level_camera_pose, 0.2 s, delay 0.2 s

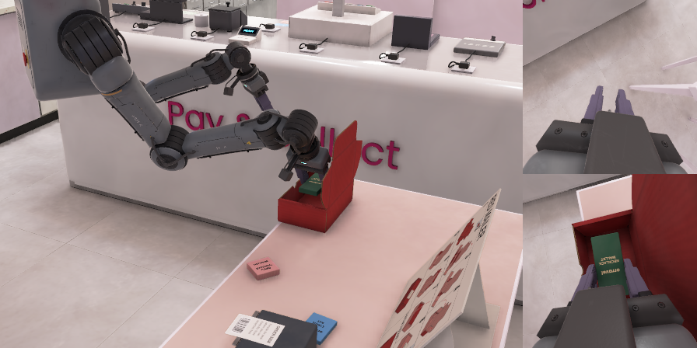R 143 702 1450, 24 86 44, 88 0 -48, 51. L 21 674 1939, 43 88 19, 40 0 -92, 26. Base. Camera 795, 0 43 90, 100 -1 0
R536675612524586544588500452051 L505669735543588519540500408026 B500500500

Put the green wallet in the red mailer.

R536692614522587545589500455049
